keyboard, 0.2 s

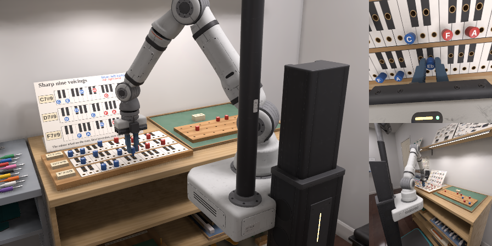R -205 527 1238, 1 100 -1, 86 -1 51, 17. Base. Camera 586, -1 33 94, 100 2 0

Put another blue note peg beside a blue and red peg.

> f3 w1 x17
